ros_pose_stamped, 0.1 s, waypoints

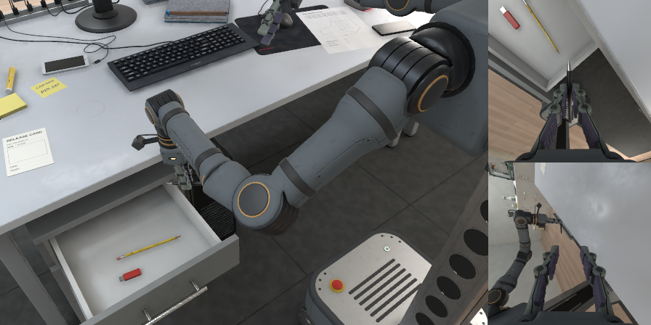R 609 66 396, -31 77 -56, 30 -48 -83, 40. L 428 444 199, -3 -10 -99, 75 -66 4, 7. Camera -239 753 974, 58 -42 -70, -59 -81 0
right_pose: {position: {x: 0.6085, y: 0.0659, z: 0.3959}, orientation: {x: -0.856, y: -0.210, z: 0.068, w: 0.467}}
right_gripper: {position: 0.0399}
left_pose: {position: {x: 0.4280, y: 0.4443, z: 0.1989}, orientation: {x: 0.911, y: 0.409, z: -0.035, w: 0.040}}
left_gripper: {position: 0.0075}

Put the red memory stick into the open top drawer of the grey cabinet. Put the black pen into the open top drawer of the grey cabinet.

right_pose: {position: {x: 0.6084, y: 0.0660, z: 0.3957}, orientation: {x: -0.857, y: -0.209, z: 0.069, w: 0.466}}
left_pose: {position: {x: 0.4142, y: 0.5064, z: 0.1247}, orientation: {x: 0.898, y: 0.439, z: -0.021, w: 0.018}}
left_gripper: {position: 0.0000}
